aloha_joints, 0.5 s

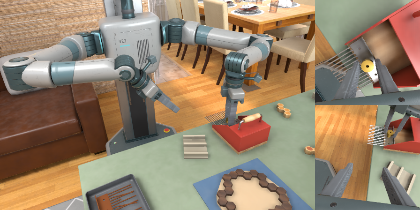R joints 97 32 -93 113 -71 50 -20, 515 56 143, -8 64 -77, 99 12 0, 70. L joints 80 51 -76 109 -94 98 -49, 576 294 45, 0 0 -100, 96 -27 0, 37. Torso joints 549. Camera 1260 -182 653, -81 20 -55, 28 96 -7
[1.395, 0.892, -1.318, 1.897, -1.642, 1.714, -0.857, 0.29, 1.699, 0.553, -1.626, 1.980, -1.243, 0.871, -0.353, 0.55, 0.549]

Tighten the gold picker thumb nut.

[1.363, 0.884, -1.274, 1.895, -1.656, 1.743, 0.375, 0.29, 1.700, 0.553, -1.626, 1.981, -1.243, 0.871, -0.353, 0.55, 0.549]
